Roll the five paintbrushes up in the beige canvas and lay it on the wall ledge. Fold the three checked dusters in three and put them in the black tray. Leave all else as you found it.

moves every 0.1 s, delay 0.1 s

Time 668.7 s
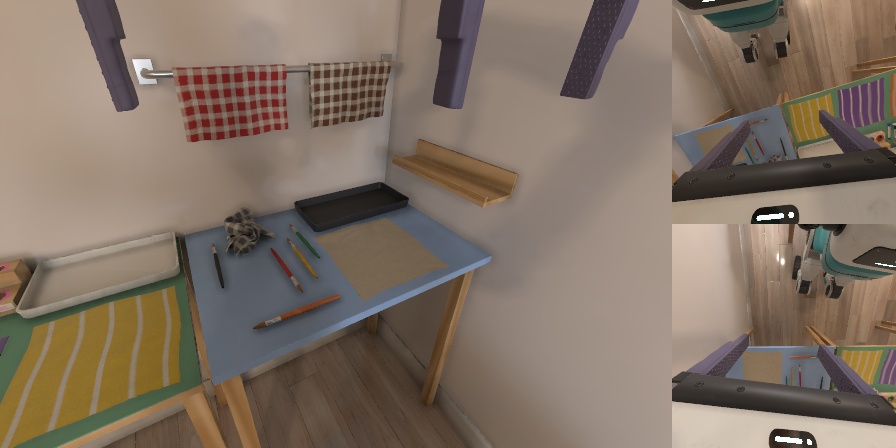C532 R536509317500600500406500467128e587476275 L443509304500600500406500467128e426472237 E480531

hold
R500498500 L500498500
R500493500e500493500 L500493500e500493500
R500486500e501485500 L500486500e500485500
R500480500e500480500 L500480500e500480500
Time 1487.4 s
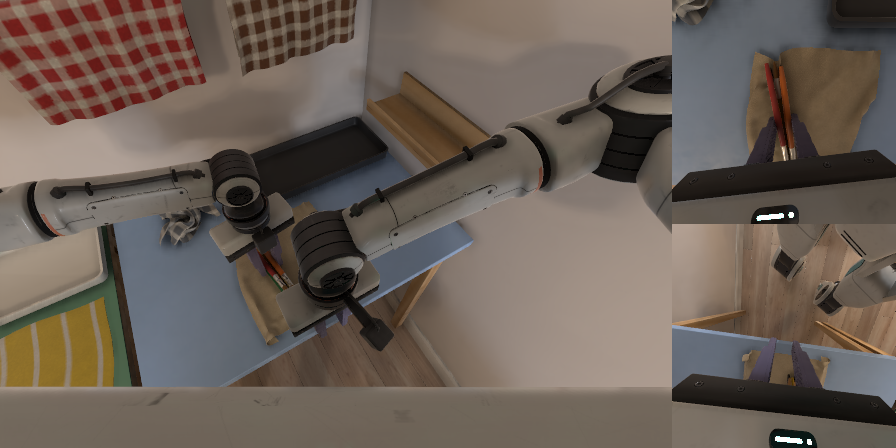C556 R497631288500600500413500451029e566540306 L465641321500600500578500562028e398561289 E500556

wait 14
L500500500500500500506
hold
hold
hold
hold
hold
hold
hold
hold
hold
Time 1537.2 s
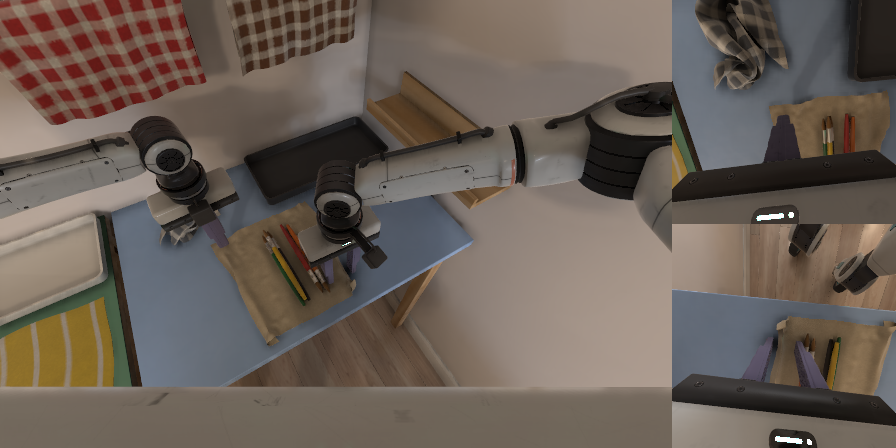C556 R502642317502600501411502455040e569545305 L441635333498600503585499553000e386553282 E500556

L526496514501501501515
L527497515
L528497514501501501519
L527498514
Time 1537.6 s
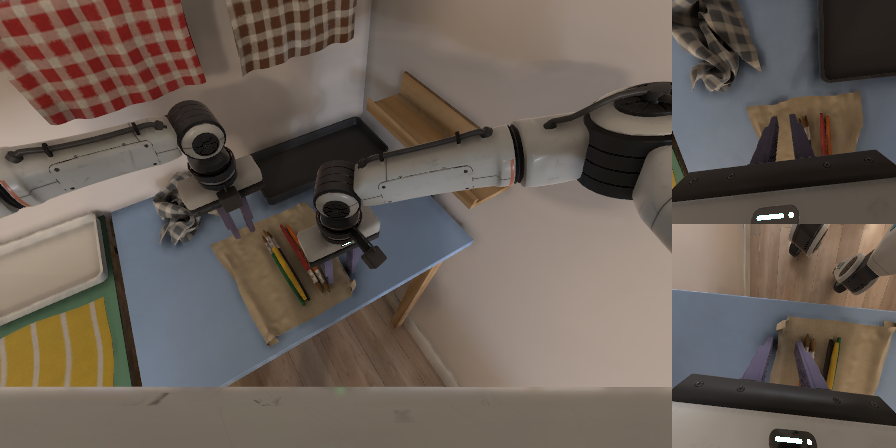C556 R501642317502600501411502455040e568545305 L452633338498600504585500552022e395554290 E500556

L527499514501501500500
L526500513500501500500
L525502512500501500503
L525503512
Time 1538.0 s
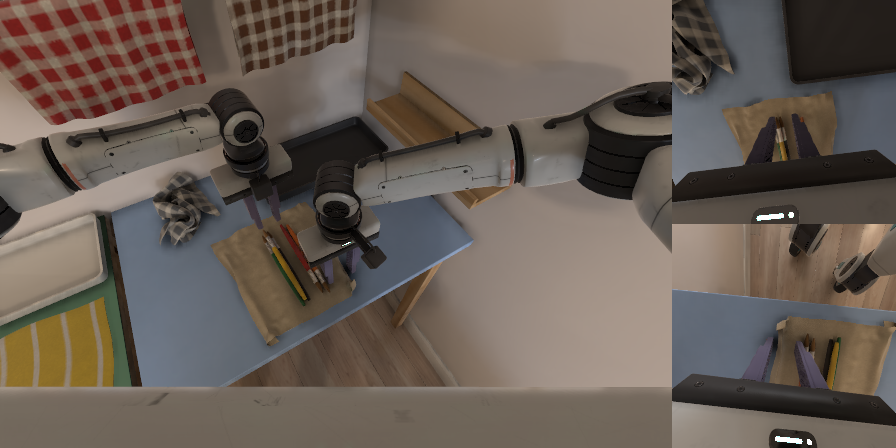C556 R501642317502600501411503455040e568545305 L464632344497600504586501551030e407555296 E500556

L525504512e526499510
L525504512500501500500
L524504512500501499503
L522504510
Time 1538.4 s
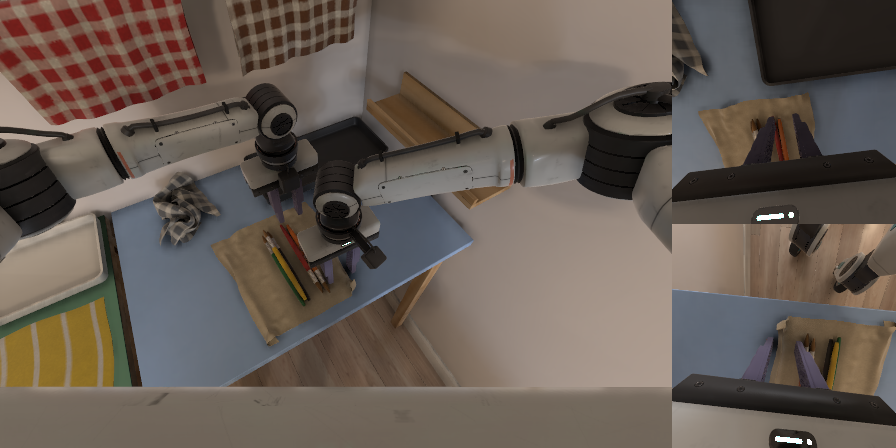C556 R501642317502600501411503455040e568545305 L475634350497600503586501550033e419556301 E500556

L519503509
L514502507
L508501504
L503500502
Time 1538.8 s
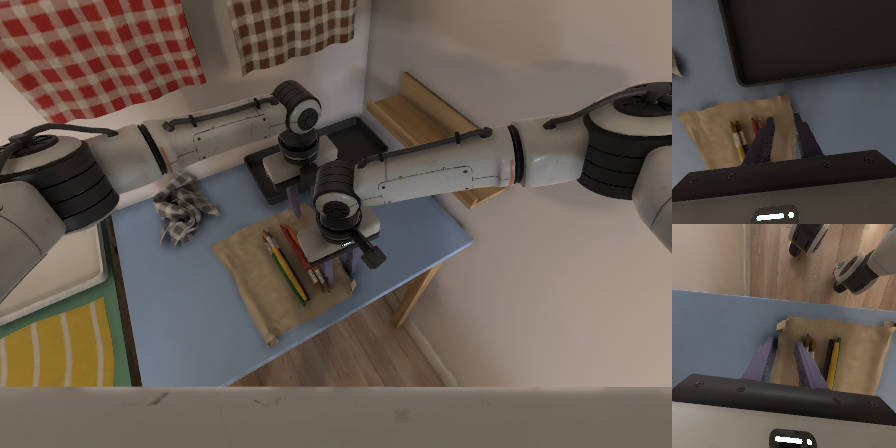C556 R501642317502600501411502455040e568545305 L483635353498600503587500550036e429556302 E500556

L501500501500501500500
hold
L500500500500500500500
hold
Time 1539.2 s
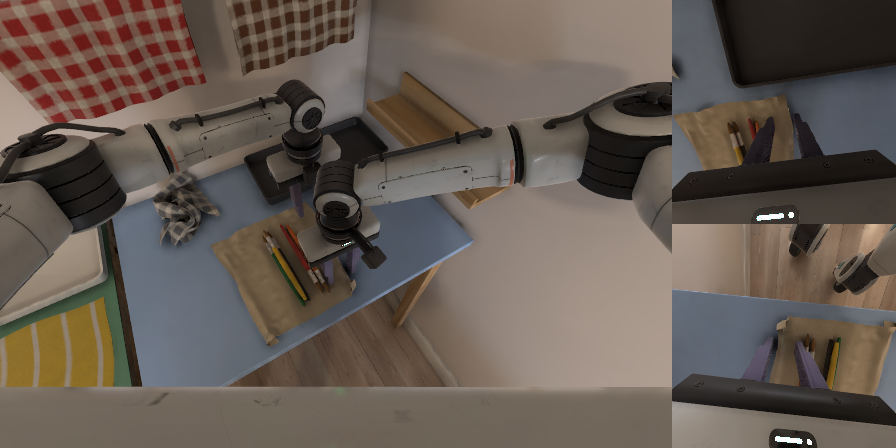C556 R501642317502600501411502455040e568545305 L484635354498600503587500549036e430556303 E500556

L500501500
R501500500500500500497
R501500500499499500500 L501503500
R500499501499499501496 L501504500499500500497
R500499501500499501500 L501505500499500499500
